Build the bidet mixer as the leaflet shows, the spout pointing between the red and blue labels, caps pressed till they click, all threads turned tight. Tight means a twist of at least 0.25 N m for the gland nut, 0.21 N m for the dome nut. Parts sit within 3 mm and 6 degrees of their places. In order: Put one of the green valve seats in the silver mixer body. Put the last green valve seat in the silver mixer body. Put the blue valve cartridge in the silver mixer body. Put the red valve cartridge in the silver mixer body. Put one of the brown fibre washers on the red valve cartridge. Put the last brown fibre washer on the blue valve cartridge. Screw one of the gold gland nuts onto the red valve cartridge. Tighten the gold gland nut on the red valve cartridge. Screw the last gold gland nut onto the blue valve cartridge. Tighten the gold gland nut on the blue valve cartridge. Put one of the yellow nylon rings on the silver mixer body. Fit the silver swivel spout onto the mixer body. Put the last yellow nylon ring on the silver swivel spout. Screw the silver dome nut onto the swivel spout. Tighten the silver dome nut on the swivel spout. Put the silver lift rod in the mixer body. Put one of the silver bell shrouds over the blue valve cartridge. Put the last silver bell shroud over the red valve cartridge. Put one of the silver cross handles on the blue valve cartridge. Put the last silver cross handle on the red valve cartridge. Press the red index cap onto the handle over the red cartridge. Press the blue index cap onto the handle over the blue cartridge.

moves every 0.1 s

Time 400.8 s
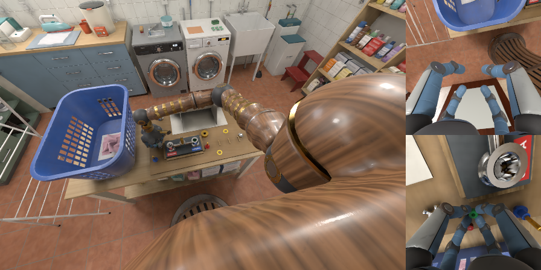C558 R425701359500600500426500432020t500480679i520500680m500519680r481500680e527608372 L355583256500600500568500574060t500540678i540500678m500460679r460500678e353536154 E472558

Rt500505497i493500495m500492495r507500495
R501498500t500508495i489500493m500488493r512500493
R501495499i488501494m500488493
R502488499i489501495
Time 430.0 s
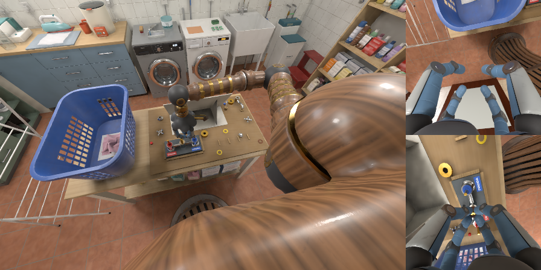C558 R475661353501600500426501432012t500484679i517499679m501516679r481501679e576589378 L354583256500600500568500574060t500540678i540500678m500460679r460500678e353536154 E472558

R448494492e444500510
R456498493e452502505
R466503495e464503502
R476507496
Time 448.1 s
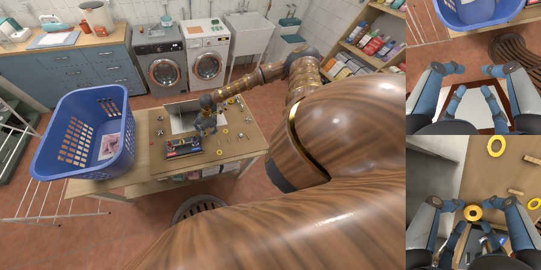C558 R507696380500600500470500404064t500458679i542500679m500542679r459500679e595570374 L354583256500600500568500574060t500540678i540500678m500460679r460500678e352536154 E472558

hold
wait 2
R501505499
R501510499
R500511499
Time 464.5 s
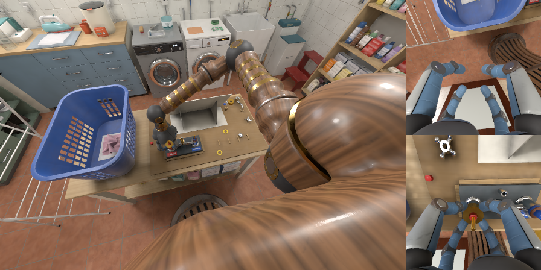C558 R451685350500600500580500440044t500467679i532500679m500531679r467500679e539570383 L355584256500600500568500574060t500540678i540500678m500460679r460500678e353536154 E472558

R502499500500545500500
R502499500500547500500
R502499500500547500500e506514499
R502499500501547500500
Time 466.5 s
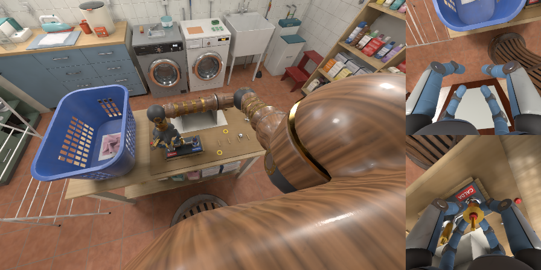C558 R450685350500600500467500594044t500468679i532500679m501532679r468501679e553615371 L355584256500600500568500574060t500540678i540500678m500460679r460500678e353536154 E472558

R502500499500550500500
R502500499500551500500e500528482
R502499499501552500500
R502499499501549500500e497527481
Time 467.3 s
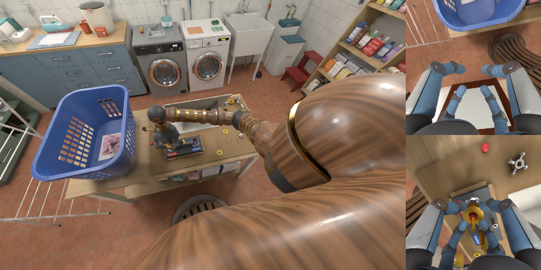C558 R451685350500600500580501560044t500467679i532500679m500531679r468500679e553635357 L355584256500600500568500574060t500540678i540500678m500460679r460500678e353537154 E472558

Rt500514493m497483492
hold
Rt500510496i489501495m498489495r512498495
Rt500502499i497500499m500497499r503500499
R502498499500496500500t500499500i501500500m500501500r499500500
R501497499500489500500t500499500i501500500m500501500r499500500
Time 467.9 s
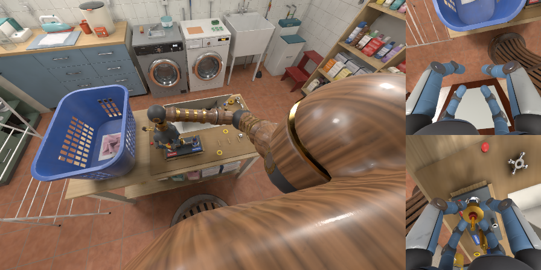C558 R451685350500600500579500561047t500465680i534500679m500532679r467500679e553634357 L355584256500600500568500574060t500540678i540500678m500460679r460500678e353537154 E472558

R501496499500478500500t500499500i501500500m500502500r498500500
R501495500500463500500t500498500i502500500m500502500r498500500e500476518
R501496500500451500500t500497500i503500500m500504500r496500500e500469523
R501498499500448500500i503500499e498470521
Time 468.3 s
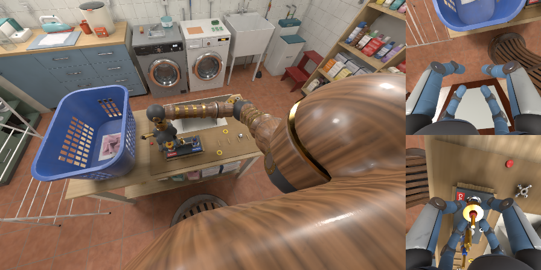C558 R451684350500600500537500593052t500463680i536500679m500534679r465499679e553625364 L355584256500600500568500574060t500540678i540500678m500460679r460500678e353537154 E472558

R501499499500449500500i501500500
R501498500499450501500t500500499e499471517
R501499500499450500500t500501499
R502499501500450500500r498502500
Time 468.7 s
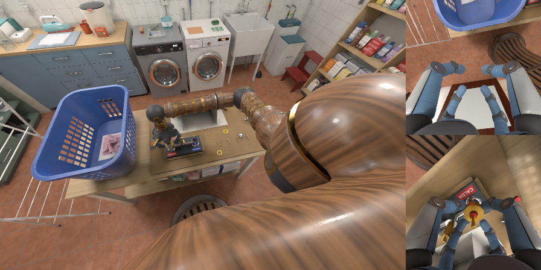C558 R450683350500600500451500587055t500462679i537500679m500537679r463499679e552613372 L355584256500600500568500574060t500540678i540500678m500460679r460500678e353537154 E472558

R502499500499451500500e497475512
R502499499499452500500
R501499500499452500500e494476510
R500499499499452500500
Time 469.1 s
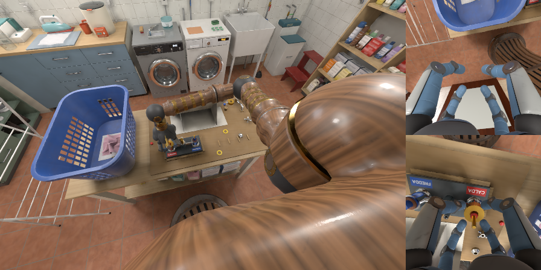C558 R450683350501600500405501530055t500462679i537500679m500537679r462500679e550602377 L355584256500600500568500574060t500540678i540500678m500460679r460500678e353537154 E472558

R501499500500452501500e494477508
R501499500500452501500
R502499499500452500500
R502499499500452500500e491480505
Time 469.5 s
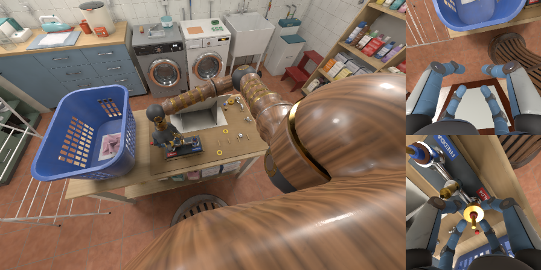C558 R451683350500600500410500457055t500462679i537500679m500537679r462500679e548592380 L355584256500600500568500574060t500540678i540500678m500460679r460500678e353537154 E472558

R501499500500452500500
R501499500500452500500e492481504
R501500500500451500500
R501499499500451500500e491482503
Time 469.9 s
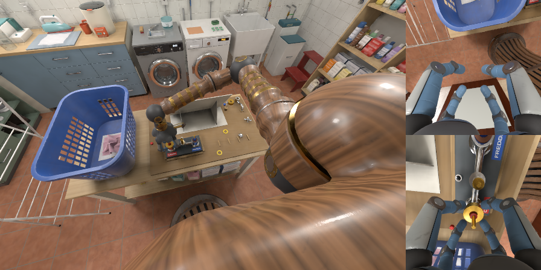C558 R450684350500600500465500406055t500462679i537500679m500537679r462500679e545583382 L355584256500600500568500574060t500540678i540500678m500460679r460500678e353537154 E472558

R502499499500452500500
R502499500500452500500e492484502
R502499500499453500500
R501499500499453500500e494484502
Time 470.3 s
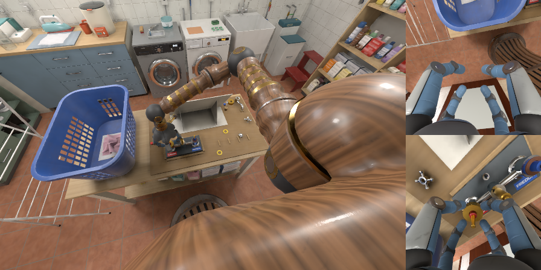C558 R451683350501600500537500407055t500462679i536501679m500537679r462500679e542575383 L355584256500600500568500574060t500540678i540500678m500460679r460500678e353537154 E472558

R502500500500453500500i502498500
R501499500500454501500e494485501
R501499500500454501500
R502500500500454500500
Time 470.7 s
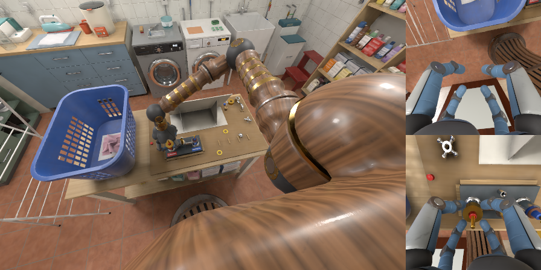C558 R451683350500600500589500455055t500462679i537500679m500537679r462500679e539568383 L355584256500600500568500574060t500540678i540500678m500460679r460500678e353536154 E472558

R501502499500454500500e493490500
R501503500500459500500
R501503500500465500500
R502502499500477500500
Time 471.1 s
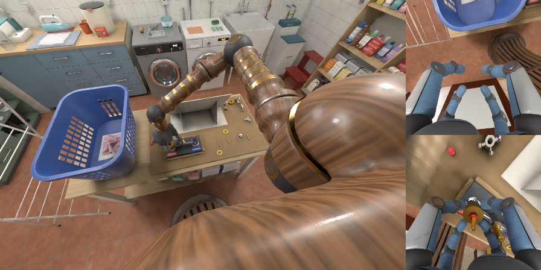C558 R450685350500600500599500513053t500462679i537500679m497535679r462500679e536565383 L355584256500600500568500574060t500540678i540500678m500460679r460500678e353536154 E472558

hold
R502500502500499501500m504503500
hold
Rt500501500i499500500m504501501r501500500
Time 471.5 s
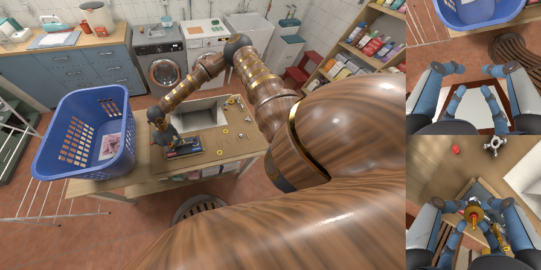C558 R450685350500600500599500516052t500462679i537500679m497534678r462500679e536565384 L355584256500600500568500574060t500540678i540500678m500460679r460500678e353536154 E472558

R502500502500501500500t500505500i495500500m503498501r505500500
R502500502500502500500e499499500
R502500501499504501500t500505500i495500500m502500501r505500500e501500500
R502500500499506501500t500500499i495500500m502502500r506500500
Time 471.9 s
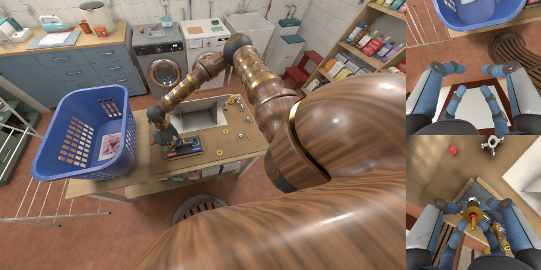C558 R450685350500600500599500511047t500466680i533499679m499533679r466500679e536565383 L355584256500600500568500574060t500540678i540500678m500460679r460500678e353537154 E472558

R502500500500515501500t500504498i495501498m501495498r506500498
R502500500500526500500t500509496i489501495m500487495r512500495
R502500500500535500500t500514494i483501491m500482492r518499490
R502500500501543500500i483501492r518499491e505512500
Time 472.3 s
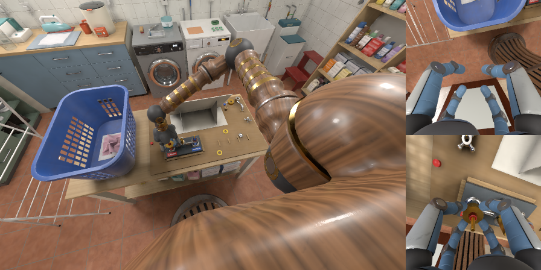C558 R451685350500600500595500467044t500467678i531499678m500531678r467500679e538568383 L355584256500600500568500574060t500540678i540500678m500460679r460500678e353537154 E472558

R502500500501546500500r518499491
R502500500500547500500t500512495e504514499
R502500500500547500500
R502500500500547500500e506514499
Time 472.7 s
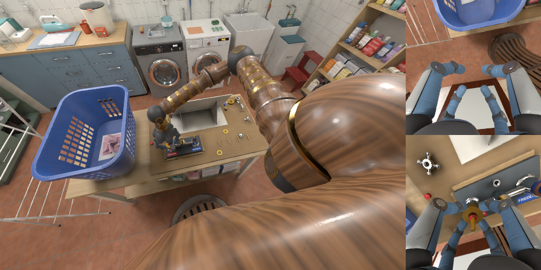C558 R451685350500600500556500417044t500467678i531500678m499531678r467500679e541574383 L355584256500600500568500574060t500540678i540500678m500460679r460500678e353537154 E472558

R502500501500547500500
R501500501501546500500
R502500500501547500500e505516498
R502500500500547501500
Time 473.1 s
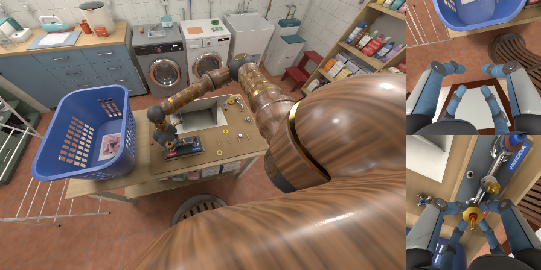C558 R451685350500600500478500402044t500468678i531500678m500532678r467501679e544581382 L355584256500600500568500574060t500540678i540500678m500460679r460500678e353537154 E472558

R502500501500547500500
R502500501500548500500e505518496
R502500501501549500500i484499492r519497491
R502500501501549500500
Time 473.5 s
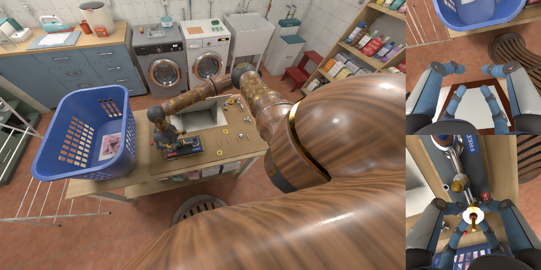C558 R450685350500600500418500443044t500468678i531500678m500532678r467501679e547590381 L355584256500600500568500574060t500540678i540500678m500460679r460500678e353537154 E472558

R502500501500549500500e505521494
R502500501500549500500
R502500501500549500500
R502500500501549500500r517497492e504523492
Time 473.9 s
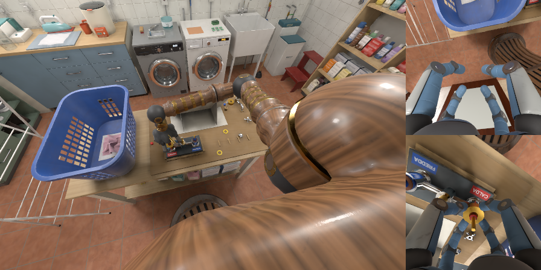C558 R450685350500600499401500516044t500468678i532500679m501532678r469501678e550600377 L355584256500600500568500574060t500540678i540500678m500460679r460500678e353537154 E472558

R502500500501549500500
R502500500500549500500e504523490
R502500500500549500500
R502500500500550500500e502525488
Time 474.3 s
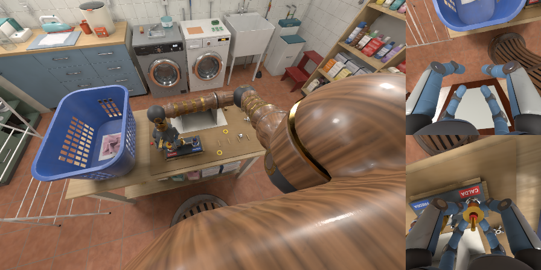C558 R450685350500600500440500580044t500468678i532499679m501532678r469501678e552611373 L355584256500600500568500574060t500540678i540500678m500460679r460500678e353537154 E472558

R502500500500551500500i482501491m498483492r516497492
R502500500500551500500
R502500500500551500500e500527483
R502501500501552500500
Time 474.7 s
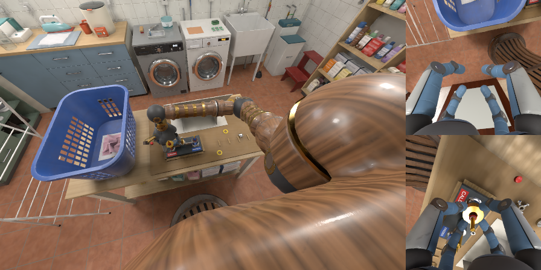C558 R450685350500600499515501599044t500467679i532499678m500531678r468499678e553623366 L355584256500600500568500574060t500540678i540500678m500460679r460500678e353537154 E472558

R502500500501552500500e499529480
R502500500501549500500i483501492m499485493
R502500500501542500500e497522482
R502500500501531500500
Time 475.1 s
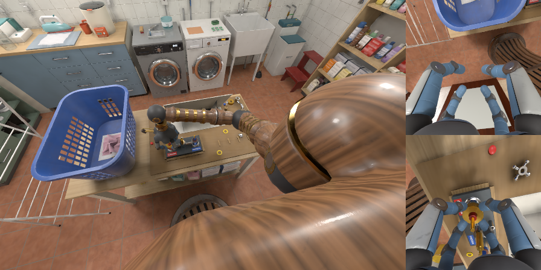C558 R450685350500600499575501566044t500467679i532499678m500531678r468499678e553635357 L355584256500600500568500574060t500540678i540500678m500460679r460500678e353537154 E472558

R502500499500515500500
R502500500500504500500
hold
hold
Rt500508497i489500495m500490496r511499495
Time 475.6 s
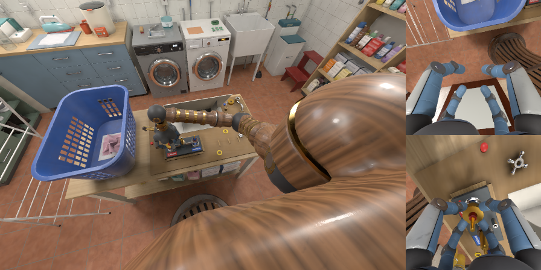C558 R450685350499600499580501560044t500467679i532499678m500531678r468499678e553637355 L355584256500600500568500574060t500540678i540500678m500460679r460500678e353537154 E472558

R502499499501497500500t500502499i497500499m500498499r503500499
R502498499501491500500t500499500i501500500m500501500r499500500
R502496500500481500500t500499500i501500500m500501500r499500500e499487512
R501495500500466500500t500498500i501500500m500502500r498500500e499477519
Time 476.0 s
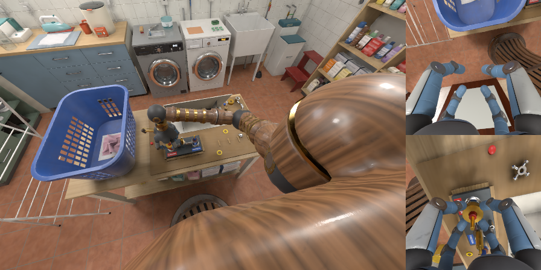C558 R451684350500600500566500575048t500464679i534500679m499532678r466499679e553634357 L355584256500600500568500574060t500540678i540500678m500460679r460500678e353536154 E472558

R501496499500453500500i501500500m500502500r498500500e499471523
R501497499500447500500i501500499e499469523
R501498499500447500500
R501499499500449500500e498471518
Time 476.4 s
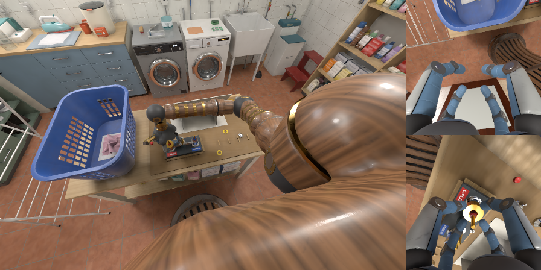C558 R450684350500600500492500600050t500464679i535500678m499534678r465499679e553622367 L355584256500600500568500574060t500540678i540500678m500460679r460500678e353537154 E472558

R502499499499450500500
R502499501499450500500e497473515
R502500501499450500500
R501499500500450500500e495474512
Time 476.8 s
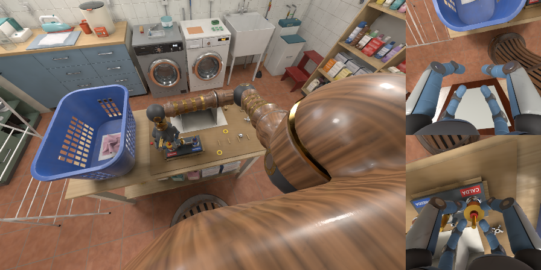C558 R451684350501600500424500565051t500464679i536500678m499534678r465499678e552609373 L355584256500600500568500574060t500540678i540500678m500460679r460500678e353537154 E472558

R501499499500450500500
R502499499499451500500e495475510
R502499499499452500500
R501499500500452500500
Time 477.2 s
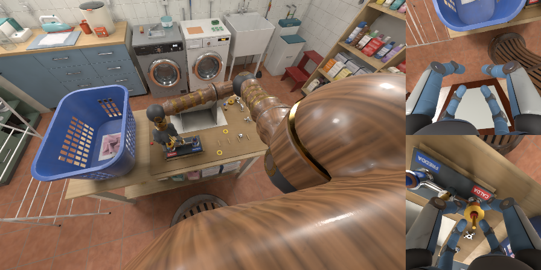C558 R451684350500600500400500494051t500464679i535500678m499535678r465499678e550598378 L355584256500600500568500574060t500540678i540500678m500460679r460500678e353537154 E472558

R501500500500452500500e493479507
R501499500500453500500m501499499
R502499499500453500500e492480505
R502499499499452500500
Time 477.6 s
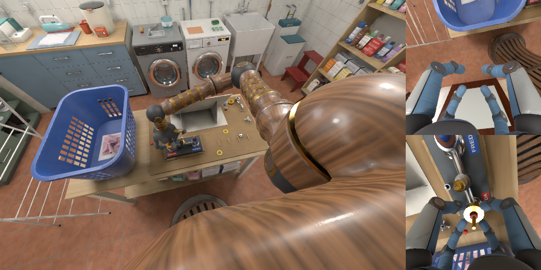C558 R451684350500600500430501428051t500464679i535500678m500535677r465499678e547589381 L355584256500600500568500574060t500540678i540500678m500460679r460500678e353537154 E472558

R501499500499452500500e493481504
R501499500500453501500
R502499499500453500500e492482503
R502499500500452500500
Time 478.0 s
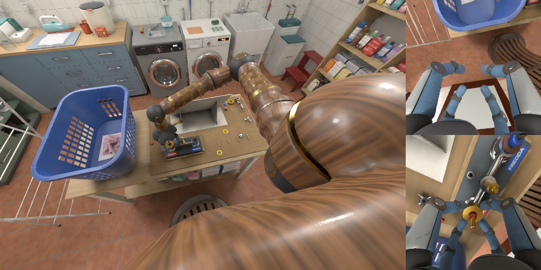C558 R450684350500600500497500400051t500464679i535500678m500534677r464499679e544581382 L355584256500600500568500574060t500540678i540500678m500460679r460500678e353537154 E472558

R501499500500452500500
R501501499500453500500e492484502
R502502501500453501500i503498501
R502503500500455501500m500501501r499501500
